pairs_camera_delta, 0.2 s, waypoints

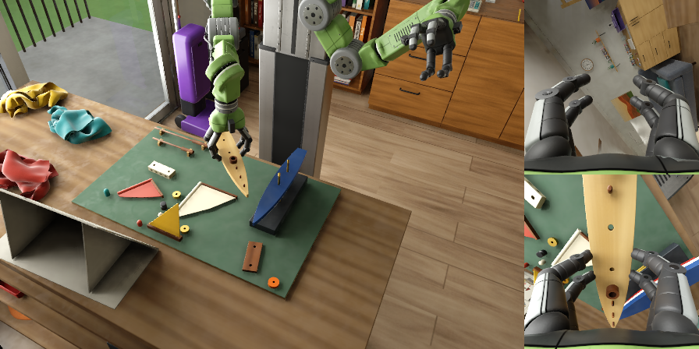R -96 -68 1207, -2 72 69, 95 -21 25, 52, tips 18 -33 146, 18 34 146, -18 34 146, -18 -33 146. L 357 -249 906, -45 67 -59, 47 74 49, 60, tips 18 38 147, 18 -38 147, -18 -38 146, -18 38 146. Base. Camera 935, 1 -72 -69

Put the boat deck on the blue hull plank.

R: position x=+46 y=+2 z=-34 rotation rx=-0.2 ry=+11.9 rz=+10.7 grip=-15 thumb thumb_x=+0 thumb_y=+23 thumb_z=-7 index index_x=+0 index_y=-34 index_z=-11 middle middle_x=+0 middle_y=-32 middle_z=-10 ring ring_x=+0 ring_y=+31 ring_z=-10 | L: position x=+0 y=-1 z=+0 rotation rx=+0.2 ry=+0.0 rz=+0.2 grip=-1 index index_x=+0 index_y=+1 index_z=-1 middle middle_x=+0 middle_y=-1 middle_z=+0 ring ring_x=+0 ring_y=+0 ring_z=+0 | base forward=+0 left=+0 turn_left=+0.0
